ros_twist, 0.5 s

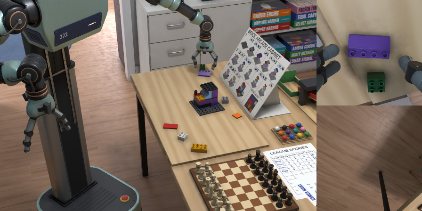R 350 -358 326, 0 0 -100, 0 100 0, 126, tips 0 -75 146, 12 74 147, -12 74 147. L 195 733 67, 0 0 -100, -87 -50 0, 73, tips 0 45 146, 12 -44 146, -12 -44 147. Base. Camera 1321 -931 1107, -56 63 -54, 77 64 -3

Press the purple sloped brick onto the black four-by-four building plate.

right_twist: {linear: {x: 0.000, y: 0.000, z: 0.000}, angular: {x: 0.00, y: 0.00, z: 0.00}}
right_gripper: {position: 0.126}
right_thumb: {thumb_x: 0.000, thumb_y: 0.000, thumb_z: 0.000}
right_index: {index_x: 0.000, index_y: 0.000, index_z: 0.000}
right_middle: {middle_x: 0.000, middle_y: 0.000, middle_z: 0.000}
left_twist: {linear: {x: 0.001, y: 0.000, z: -0.059}, angular: {x: 0.00, y: 0.00, z: 0.00}}
left_gripper: {position: 0.073}
left_thumb: {thumb_x: 0.000, thumb_y: 0.000, thumb_z: 0.000}
left_index: {index_x: 0.000, index_y: 0.000, index_z: 0.000}
left_middle: {middle_x: 0.000, middle_y: 0.000, middle_z: 0.000}
cmd_vel: {linear: {x: 0.000, y: 0.000}, angular: {z: 0.000}}
